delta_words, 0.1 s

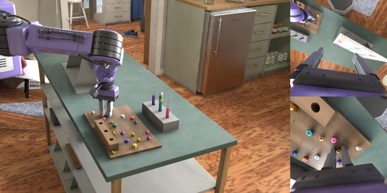R -137 697 1222, 0 100 0, -96 0 26, 20. L -221 319 1485, 0 100 0, -63 0 77, 94. Base. Camera 721, 2 45 89, 100 -4 0

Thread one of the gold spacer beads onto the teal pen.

R right 1 tipaway 0 L right 0 tipaway 0 B500500500
